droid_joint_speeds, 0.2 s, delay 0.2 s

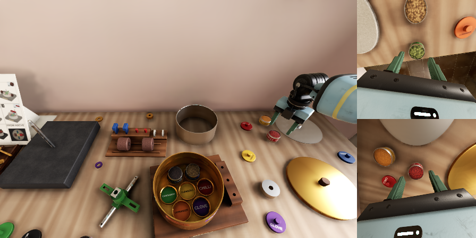R joints 105 43 -97 53 -86 79 -118, 611 -438 80, 0 1 -100, -79 -61 0, 62. L joints 101 103 -101 66 101 -71 -60, 215 788 75, 0 0 -100, -38 -93 0, 62. Torso joints 456. Base. Head 0 44. Camera 166 0 555, 72 0 -69, 0 -100 0

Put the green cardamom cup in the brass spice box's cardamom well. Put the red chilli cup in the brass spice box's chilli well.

[0.00, 0.00, 0.00, -0.01, 0.00, 0.00, -0.01, 0.44, 0.00, 0.00, 0.00, 0.00, 0.00, 0.00, 0.00, 0.44, 0.000, 0.000, 0.000, 0.00, 0.00, 0.00]
